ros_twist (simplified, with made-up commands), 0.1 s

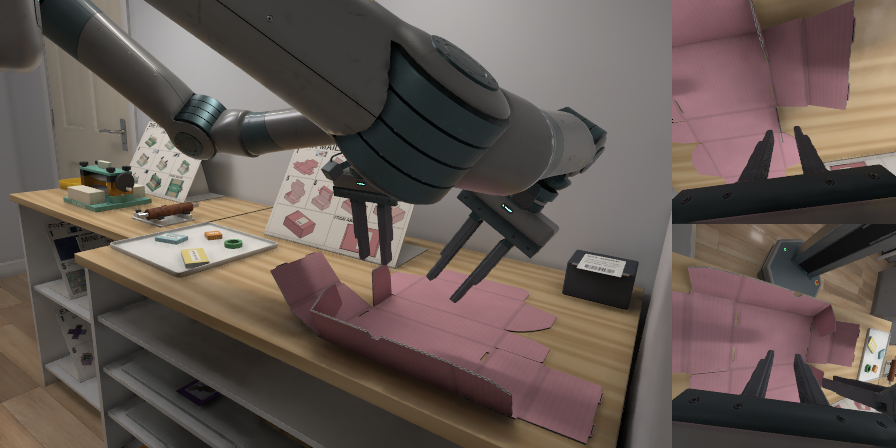R 615 -291 114, -24 45 -86, -27 82 51, 37. L 628 -100 99, 23 7 -97, -33 94 -1, 37. Base. Camera 104 -730 375, 55 80 -26, 83 -56 4

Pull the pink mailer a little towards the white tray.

right_twist: {linear: {x: 0.000, y: 0.000, z: 0.000}, angular: {x: 0.00, y: 0.00, z: 0.00}}
right_gripper: {position: 0.037}
left_twist: {linear: {x: 0.041, y: 0.008, z: -0.158}, angular: {x: 0.01, y: -0.03, z: 0.01}}
left_gripper: {position: 0.037}
cmd_vel: {linear: {x: 0.000, y: 0.000}, angular: {z: 0.00}}
